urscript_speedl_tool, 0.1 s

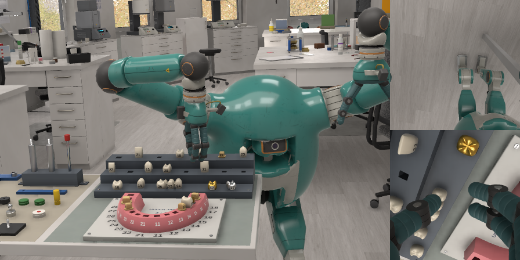R -19 389 1429, -5 99 12, 34 13 -93, 27, tips 0 -23 146, 12 21 147, -12 21 146. L 426 302 1382, 0 100 0, -100 0 -3, 126, tips 0 75 145, 12 -74 147, -12 -74 147. Base. Camera 510, -1 22 97, 100 4 0

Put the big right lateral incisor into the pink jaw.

speedl(in_tool([0.084, -0.266, 0.040, -0.07, 0.16, 1.06]), a=5) # right
rq_move(202) # right
set_thumb([0.000, 0.000, 0.000]) # right
set_index([0.000, 0.000, 0.000]) # right
set_middle([0.000, 0.000, 0.000]) # right
speedl(in_tool([0.000, 0.000, 0.000, 0.00, 0.00, 0.00]), a=5) # left
rq_move(0) # left
set_thumb([0.000, 0.000, 0.000]) # left
set_index([0.000, 0.000, 0.000]) # left
set_middle([0.000, 0.000, 0.000]) # left
set_base([0.000, 0.000, 0.00])
